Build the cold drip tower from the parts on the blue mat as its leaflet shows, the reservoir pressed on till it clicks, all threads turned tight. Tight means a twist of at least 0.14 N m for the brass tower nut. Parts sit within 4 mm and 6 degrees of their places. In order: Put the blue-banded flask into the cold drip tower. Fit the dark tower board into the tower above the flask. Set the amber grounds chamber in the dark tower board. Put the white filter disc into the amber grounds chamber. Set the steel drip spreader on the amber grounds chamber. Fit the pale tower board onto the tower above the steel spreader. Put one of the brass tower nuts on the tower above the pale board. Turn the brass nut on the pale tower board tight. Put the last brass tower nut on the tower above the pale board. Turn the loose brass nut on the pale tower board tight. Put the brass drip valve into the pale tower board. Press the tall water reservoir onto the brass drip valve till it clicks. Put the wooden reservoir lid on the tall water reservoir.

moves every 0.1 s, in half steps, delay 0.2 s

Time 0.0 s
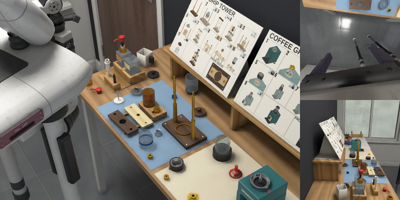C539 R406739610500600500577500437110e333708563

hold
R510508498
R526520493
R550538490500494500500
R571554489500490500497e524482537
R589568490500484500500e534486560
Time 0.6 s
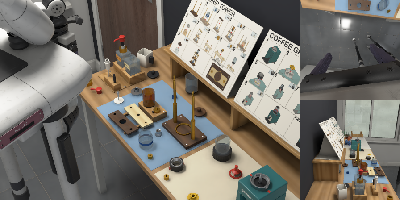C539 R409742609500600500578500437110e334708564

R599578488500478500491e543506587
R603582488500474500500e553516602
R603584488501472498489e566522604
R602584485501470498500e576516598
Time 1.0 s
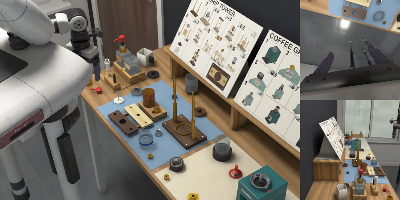C539 R429757607500600500586500448098e341706577

R600586484500468500490e585532601
R598588481500468500500e591536594
R595592473501468498496
R591594468501468498500
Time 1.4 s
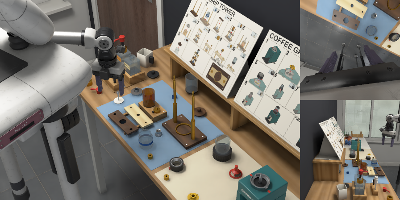C539 R450775603499600499595501469077e357710599

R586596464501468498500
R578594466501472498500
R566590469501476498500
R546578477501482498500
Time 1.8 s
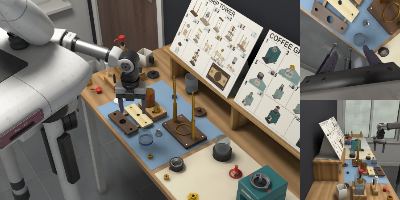C539 R469796596499600499600501491073e380716615

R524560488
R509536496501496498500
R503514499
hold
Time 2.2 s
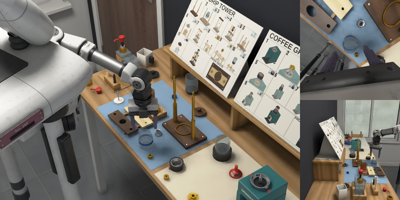C539 R477811592500600500600500502073e395724622

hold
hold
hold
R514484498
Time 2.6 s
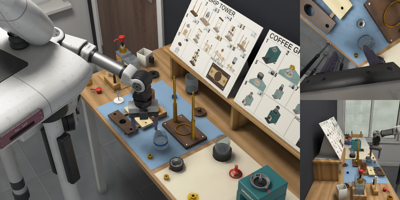C539 R477812592500600500600500502073e396725622

R533472497
R556476493
R570490491
R556512493
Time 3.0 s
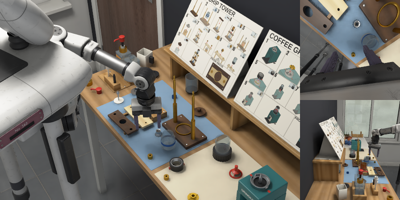C539 R482808592500600500600500502073e399724622

R531528496
R512524499
hold
hold
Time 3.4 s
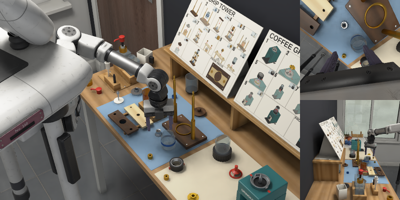C539 R492811590500600500600500502073e411726624

hold
R517480498
R533466497
R536492496
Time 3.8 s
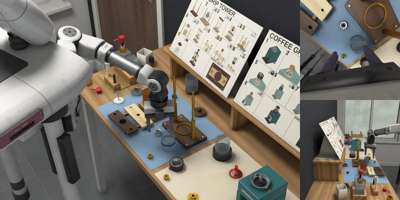C539 R492811590500600500600500502073e411726624

R527526496
R514528498
hold
R500500500
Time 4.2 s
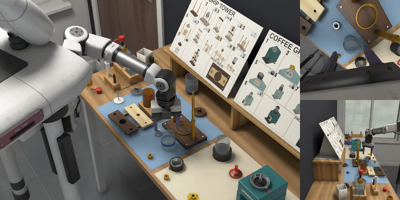C539 R499811589500600500600500502073e418727624

hold
R502502501
R502516501
R500532500
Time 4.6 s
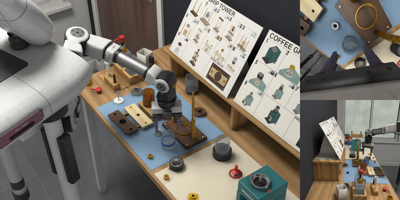C539 R499811589500600500600500502073e419727624

R500544500
R500548500
R500540500
R500530500
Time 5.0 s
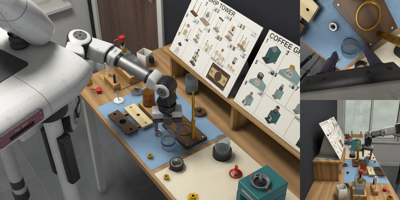C539 R499819589500600500600500502073e420731624

R500516500
hold
hold
R500498500500500500495
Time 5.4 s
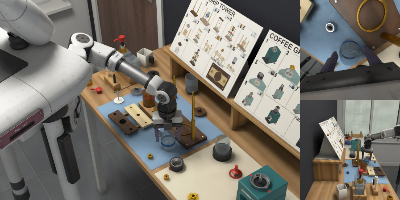C539 R499824589500600500600500502073e421734624

hold
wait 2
R500500500500500500495
hold
R500500500500500500495
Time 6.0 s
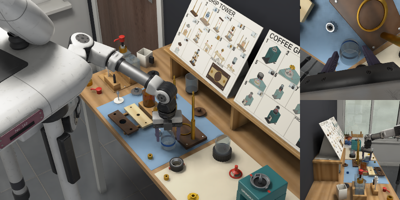C539 R499824589500600500600500502068e421734624

hold
R500500500500500500495
hold
R500500500500500500495
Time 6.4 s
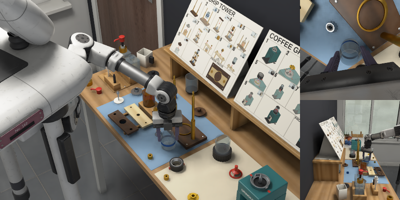C539 R499824589500600500600500502058e421734624

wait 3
R500478500
R496454503500494500500
R492432512500476500500
R492426525500458500500e468464497
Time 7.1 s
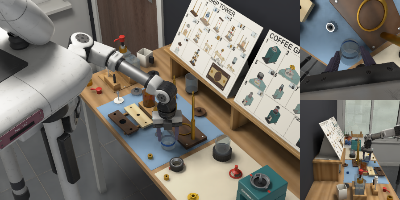C539 R499822589500600500600500502055e421733624

R513444545501456498500e486480497
R541474560501470498500
R569506563500508500500
R581528557502542501500
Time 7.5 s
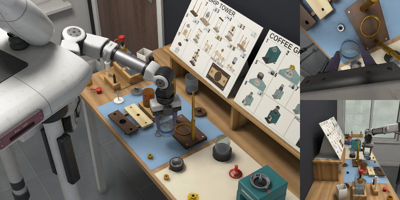C539 R499809595501600500596499527055e416727624

R567538541502546501500
R541536526500532500500
R519522512500516500500
hold
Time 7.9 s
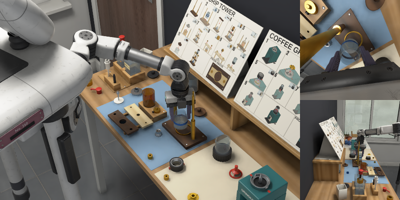C539 R514813606500600500600500510055e427732623

hold
hold
R500512500
R500522500
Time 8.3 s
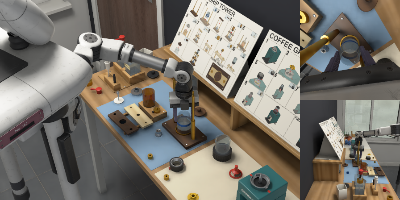C539 R516816608500600500600500503055e429734623

R500524500
R500518500
hold
R500502500
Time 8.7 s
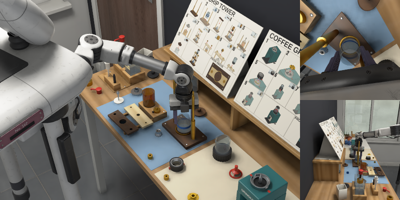C539 R516819608500600500600500503055e430736623

hold
hold
R500500500
hold
hold
hold
R500500500500500500511
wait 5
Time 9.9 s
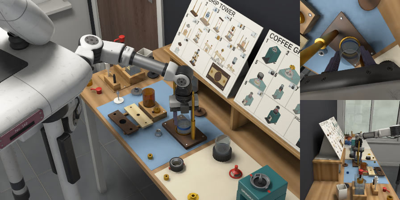C539 R516820608500600500600500503055e430736623

R500494500
R500476500
R496458498
R490448493501494498500
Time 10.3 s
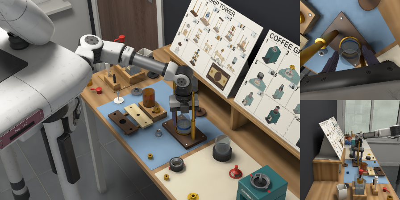C539 R516820608500600500600500503066e430736623

R474446484501480498500
R445454471503458499500
R415468469503446499500
R392484482497448501500
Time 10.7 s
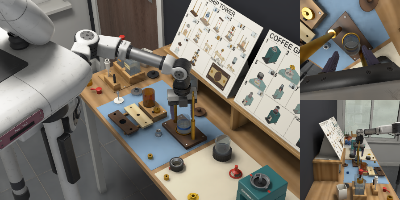C539 R513809606501600501600499509066e426730623

R378500505495456502497
R375518528496468500497
R378532545497478501500
R384540555499484502500
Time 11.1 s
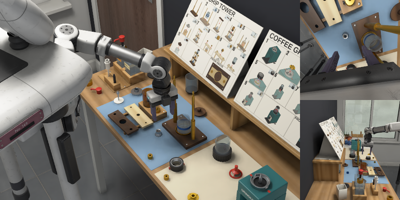C539 R492805603501600501590499544066e406723623

R392544557499490502500
R402546555500494500500
R420546546500496500500
R448542531
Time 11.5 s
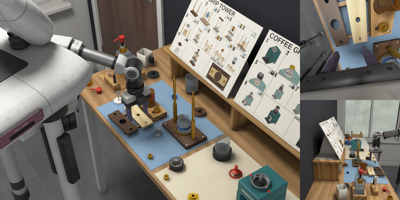C539 R467813614500600500583500555063e381725618

R474534516
R490518506
R496506503500498500500
R500500500
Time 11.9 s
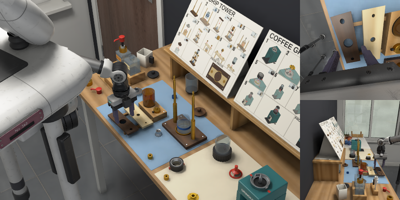C539 R455822621501600499582500557063e371728614

hold
hold
R502514501
R503530499
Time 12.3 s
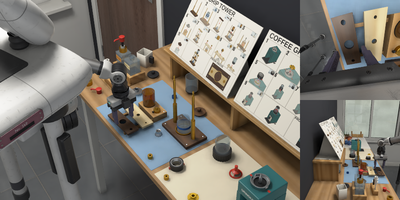C539 R455823621501600499582500558063e371729614

R501534498
R500528500
R500516500
hold
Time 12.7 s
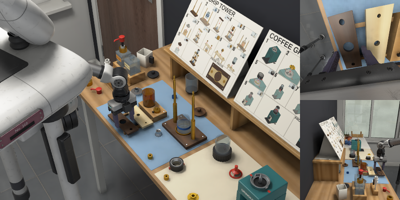C539 R455828621501600499582500558063e372732615

hold
R500500500500500500460
R500500500500500500460
R500500500500500500460
hold
R500500500500500500460
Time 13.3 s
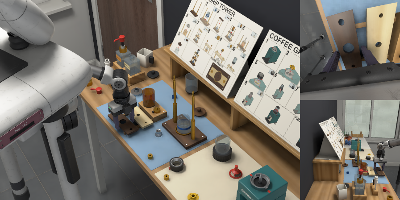C539 R455830621501600499582500558063e372733615

R500500500500500500490
R500500500500500500490
R500500500500500500490
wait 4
R502480501
R505460498
R520434492
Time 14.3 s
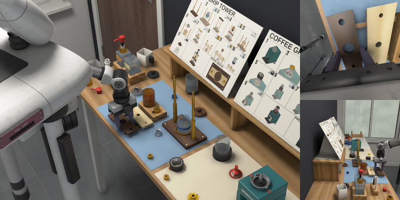C539 R455830621501600499582500558053e372733615

R537414485e519460503
R554402478e532458508
R564398472500498500500
R572396470
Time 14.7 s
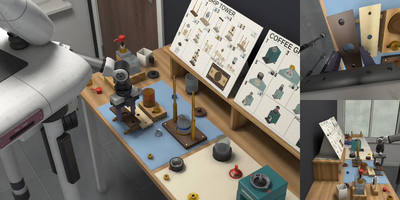C539 R459816619501600500582500558053e374726615

R576398472500498500500
R577400472
R578404471
R581406470e574490514
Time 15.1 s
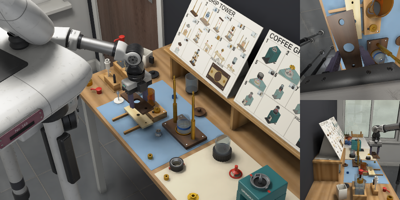C539 R474794613501600500581500559053e385716617

R584408473e581496513
R592416478500502500500e592494509
R599426484500504500500e604504509
R601454492500508500500e604512504
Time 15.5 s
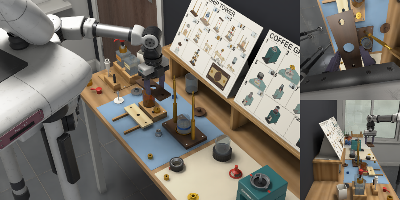C539 R491774607500600500581500559053e401711619

R595486500500510500500
R571510503501510498500
R544522502501506498500
R517518502
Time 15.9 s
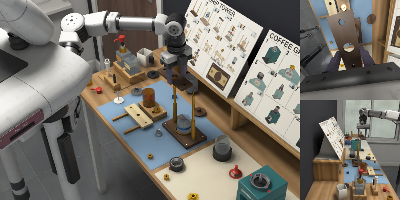C539 R512763605500600499584501554053e423712620

R504508500
hold
hold
R499518502500502500500
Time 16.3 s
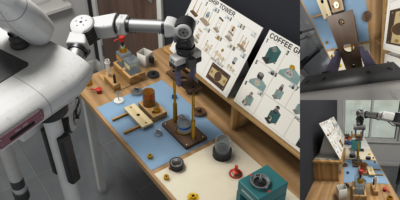C539 R518767605500600499585500552053e428714619

R499536502
R499548502
R500550500
R500550500
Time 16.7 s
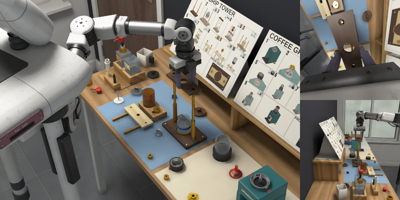C539 R518770605500600499586500552053e428715620

R500550500
R500552500
R501552498
R501552498
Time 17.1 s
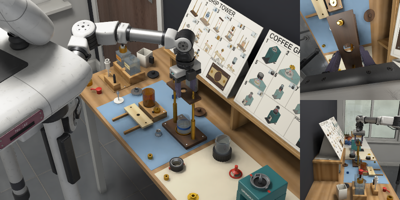C539 R518781605500600499586500551053e428720621

R500550500
R499550502
R499550502
R500546500
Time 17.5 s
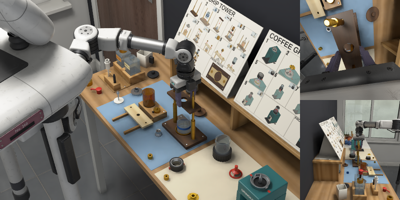C539 R518793605500600499586500551053e429726622

R500540500
R500530500
R500520500
hold
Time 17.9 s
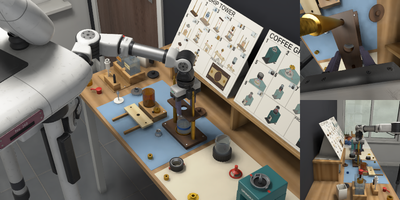C539 R518802605500600499586500551053e429731623

hold
R500504500500500500510
hold
hold
hold
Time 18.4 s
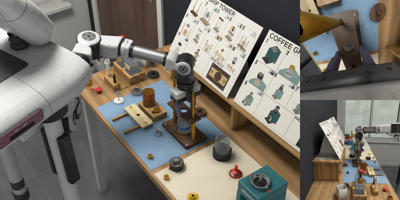C539 R518805605500600499586500551053e429732623

R500496500
R500480500
R499460502
R495436509500498500500
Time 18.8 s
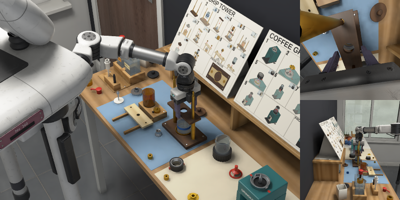C539 R518805605500600499586500551063e429732623

R490416520502496501500
R477414540502494501500
R465426559500494500504
R449454577498494499500
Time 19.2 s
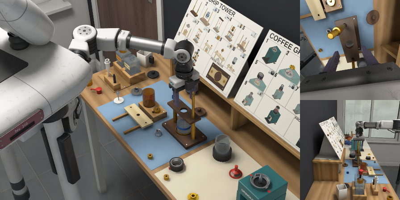C539 R516790608500600500585500553063e427725622

R435482590497496501506
R426512595
R423534588
R420550580502504501500
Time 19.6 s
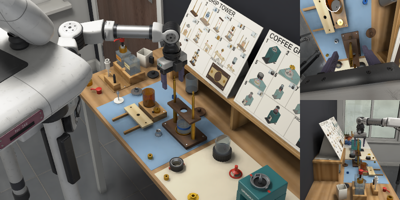C539 R504782626500600499583500556069e415721623

R424560573502506501500
R432566562500506500500
R443564549500506500500
R463554533
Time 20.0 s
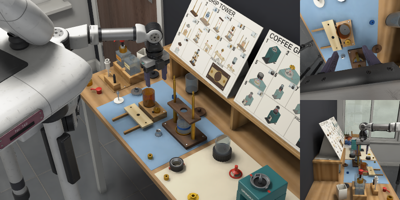C539 R488793642500600499584500554069e401727623

R482542518502502501500
R492524507
hold
hold
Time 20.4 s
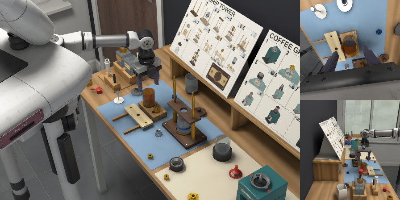C539 R481804648500600500586500551069e395733623

hold
R501522498
R501542498
R501546498
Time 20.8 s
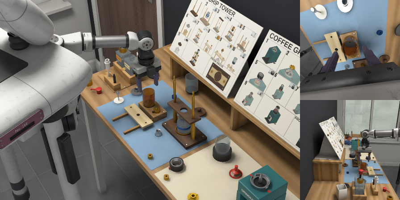C539 R481804649500600500586500552069e395733623

R500536500
R498522499
R500508500
hold
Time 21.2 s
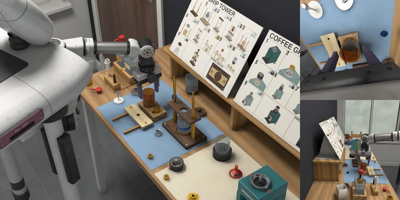C539 R481813648500600500586500552069e395737623

R500500500500500500495
hold
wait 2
R500498500500500500495
hold
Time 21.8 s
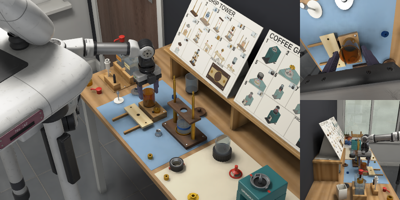C539 R481814648500600500586500552064e395738623

R500500500500500500495
hold
R500500500500500500495
hold
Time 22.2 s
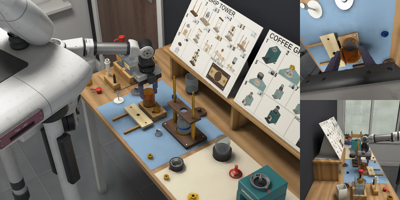C539 R481813648500600500586500552054e395738623

hold
hold
R500482500
R500464500
R501450494
